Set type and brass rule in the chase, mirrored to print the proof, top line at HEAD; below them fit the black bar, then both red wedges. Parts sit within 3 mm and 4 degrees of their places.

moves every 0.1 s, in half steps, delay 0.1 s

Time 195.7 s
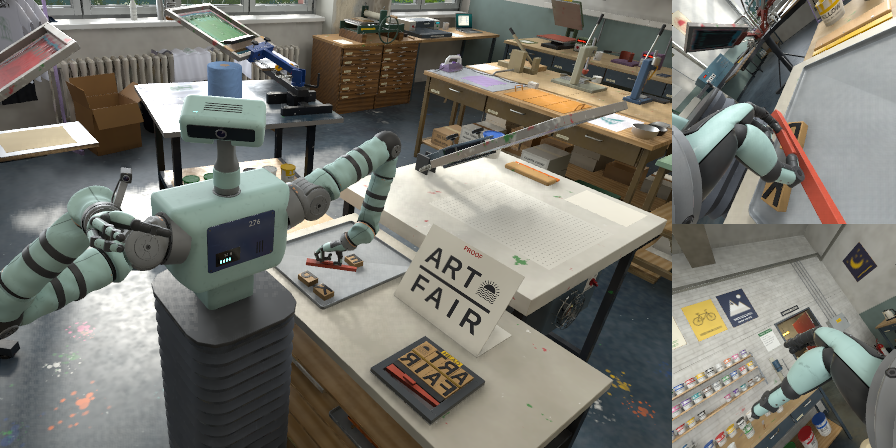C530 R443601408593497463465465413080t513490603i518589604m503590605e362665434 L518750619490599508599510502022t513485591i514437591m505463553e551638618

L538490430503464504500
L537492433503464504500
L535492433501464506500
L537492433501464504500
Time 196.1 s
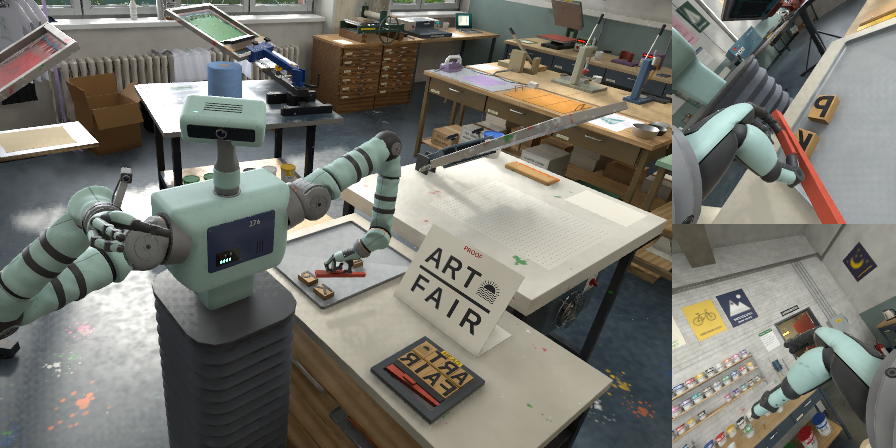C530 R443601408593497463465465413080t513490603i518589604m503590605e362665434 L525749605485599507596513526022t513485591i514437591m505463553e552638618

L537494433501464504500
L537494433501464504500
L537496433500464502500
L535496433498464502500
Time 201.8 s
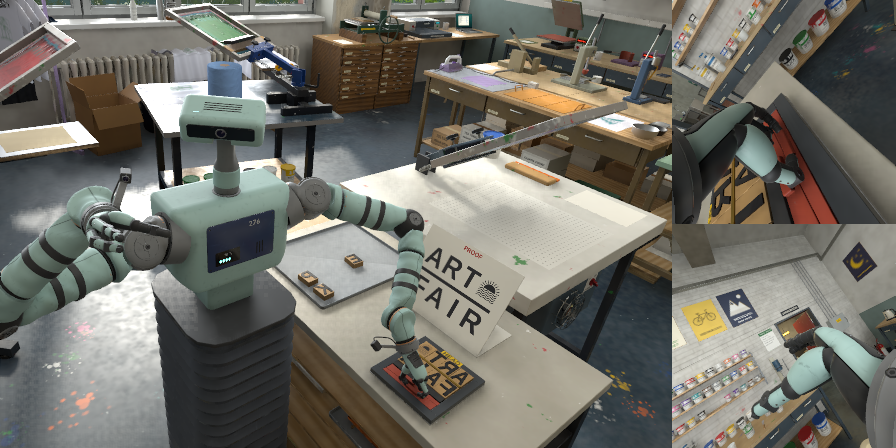C530 R443601408593497463465465413080t513490603i518589604m503590605e362665434 L577766500501600500435501576023t513485590i514437591m505463553e571682580

hold
hold
hold
L498496502
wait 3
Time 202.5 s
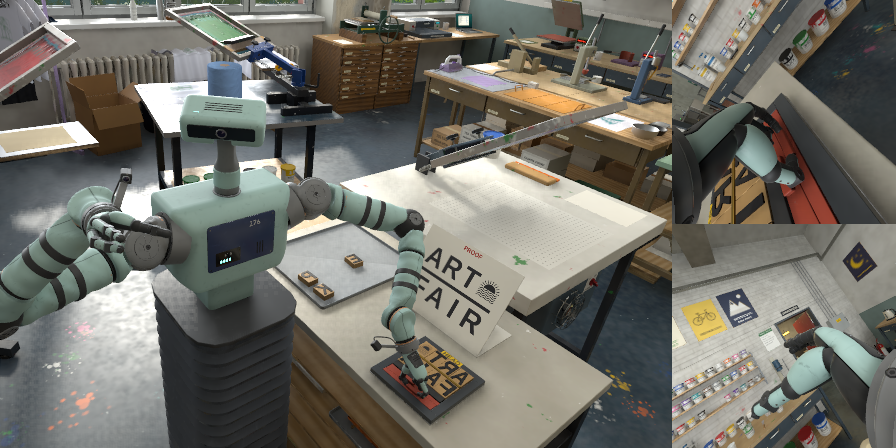C530 R443601408593497463465465413080t513490603i518589604m503590605e362665434 L578766500501600500435501576023t513485590i514437591m505463553e571682580

L500498502t500495499i500505499
L500500500t500498500i500502500
Lt500501500i500499500
L500502502t500502500
L500502502t499502500i500498500
Lt499503500i500497500
Lt499505500i499495500
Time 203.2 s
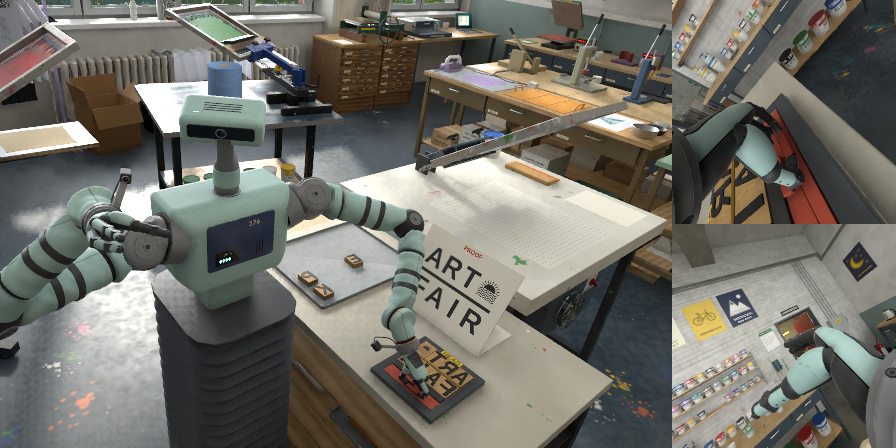C530 R443601407593497463465465413080t513490603i518589604m503590605e362665434 L578766500501600499435501576025t512486590i514435591m505463553e571682580

Lt499506500i499495500
hold
L499502504t500505500i500499500
Lt501505500i500501500
hold
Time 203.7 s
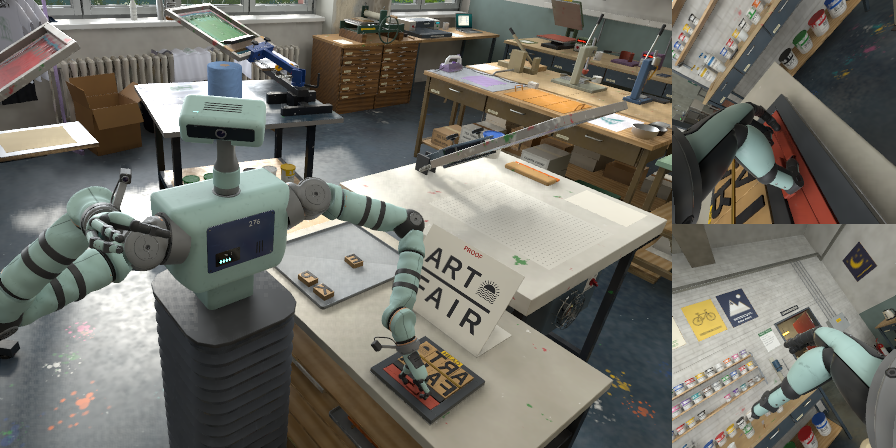C530 R443601407593497463465465413080t513490603i518589604m503590605e362665434 L578765499501600500435501576031t511490591i513430591m505463553e571682580

Lt502504500
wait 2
Lt502502499
Lt502501499
hold
Lt502501499
Lt502501499
hold
L498500502t502501499
L498492502
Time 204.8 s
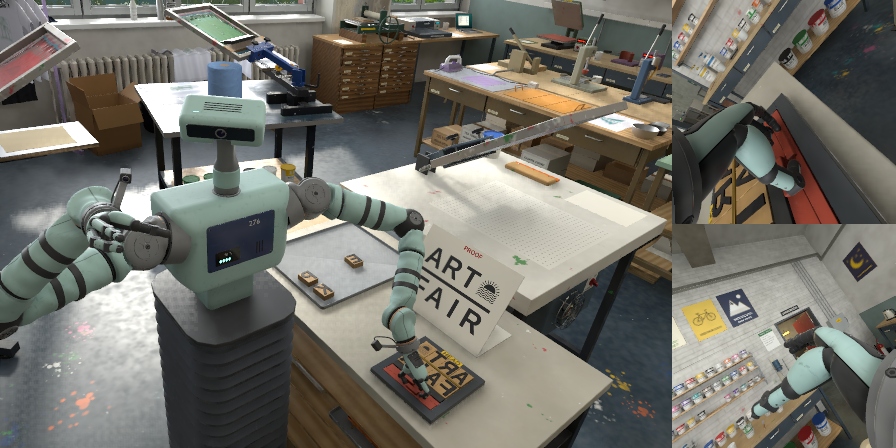C530 R443601408593497463465465413080t513490603i518589604m503590605e362665434 L578765500501600500435500576032t512491591i513431591m505463553e571682580

L498480502t502504502i500496504m500501503
L495458505t500506506i500495507m500500505
L488442512t499505506i500495507m500500505
L479434520i500497504m500500505
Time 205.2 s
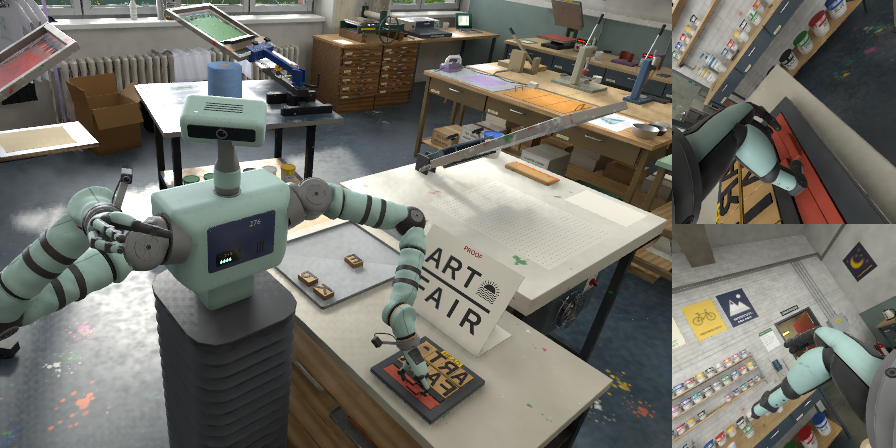C530 R443601407593497463465465413080t513490603i518589604m503590605e362665434 L577761500501600499435501576036t514494593i513428595m505463556e572679582

L472432525t499501502i500498501m500500504
L469432530m500500504
L467434532m500500502
L467436532
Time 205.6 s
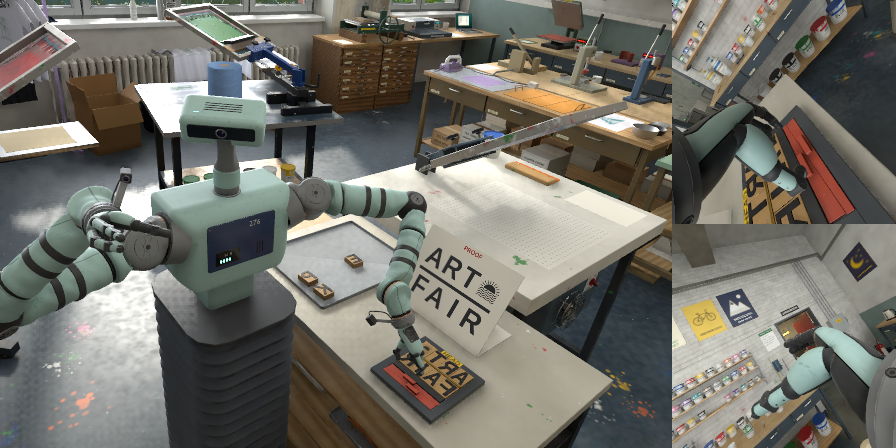C530 R443601408593497463465465413080t513490603i518589604m503590605e362665434 L572746505501600499435502576041t513497597i513425598m505463561e572670588

L468444528e494456525
L476460523e495466517
L486476515e497478507
L493490507e499492504
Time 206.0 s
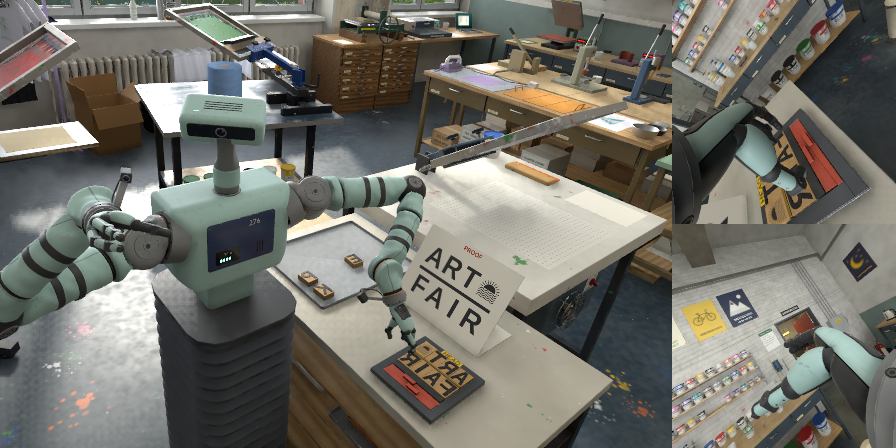C530 R443601408593497463465465413080t513490603i518589604m503590605e362665434 L565734511501600499435501576041t513497598i513424598m505463562e570660594

L498496502
hold
hold
hold
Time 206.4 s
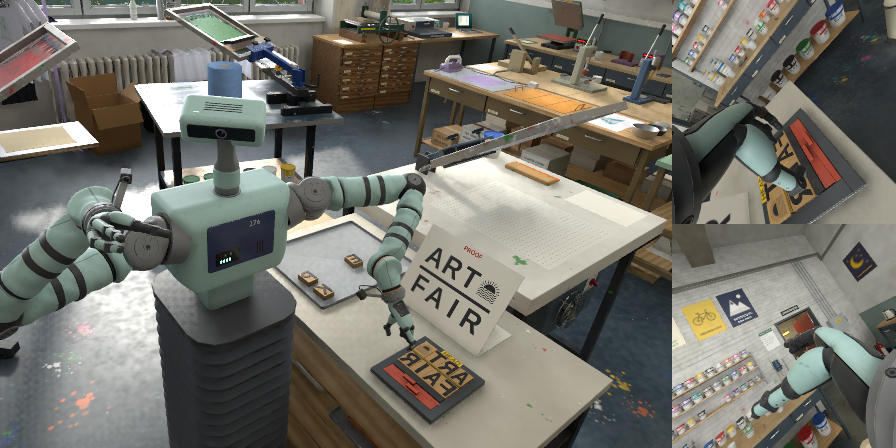C530 R443601407593497463465465413080t513490603i518589604m503590605e362665434 L565734511501600500435501576041t513497598i513424598m505463562e570660595

hold
L498496502
L499496504
hold
hold
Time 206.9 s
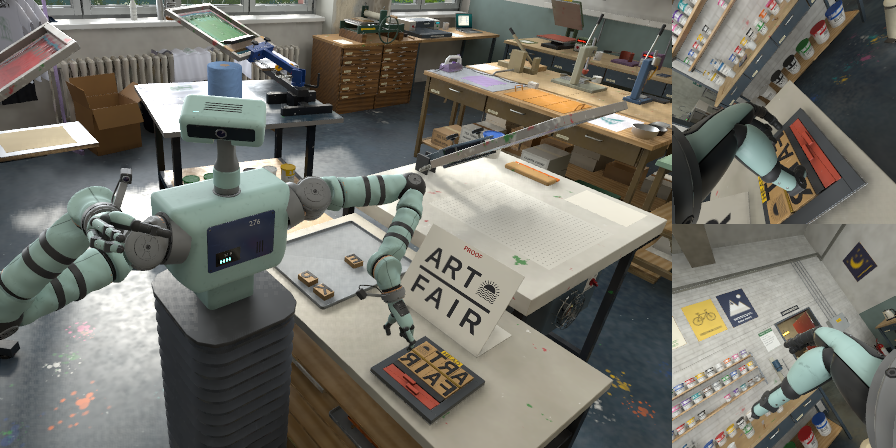C530 R443601408593497463465465413080t513490603i518589604m503590605e362665434 L564734512501600500435501576041t513497598i513424598m505463562e570659595

hold
hold
hold
hold
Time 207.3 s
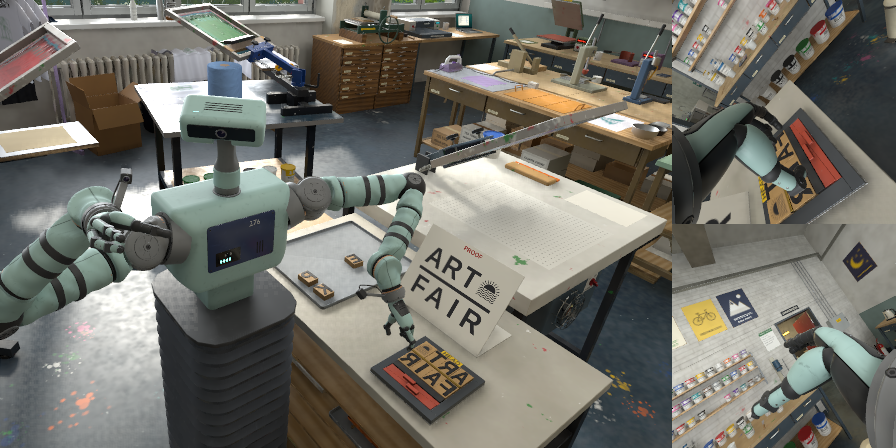C530 R443601407593497463465465413080t513490603i518589604m503590605e362665434 L565734512501600500435501576041t513497598i513424598m505463562e570659595

hold
hold
hold
hold
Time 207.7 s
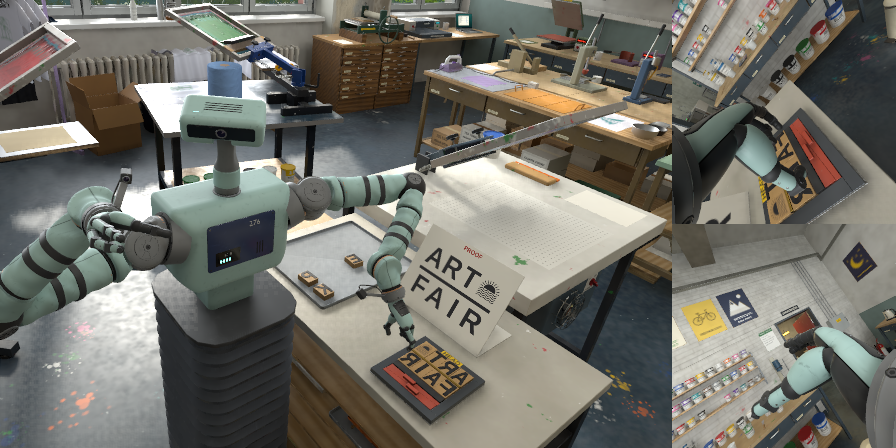C530 R443601407593497463465465413080t513490603i518589604m503590605e362665434 L564734512501600500435501576041t513497598i513424598m505463562e570659595

done
